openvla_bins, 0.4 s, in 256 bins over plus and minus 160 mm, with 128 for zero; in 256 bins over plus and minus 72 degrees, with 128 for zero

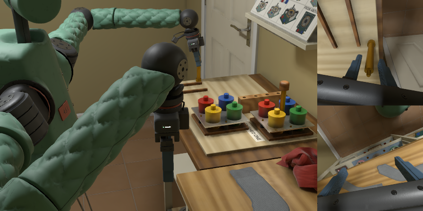R 18 113 889, 3 91 42, -1 -42 91, 110. L 186 -202 1976, 25 89 37, 14 -41 90, 38. Base. Camera 1603, -4 -91 -42

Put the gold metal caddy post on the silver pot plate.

128 128 128 128 128 128 255 128 134 131 128 128 128 88 128 128 128
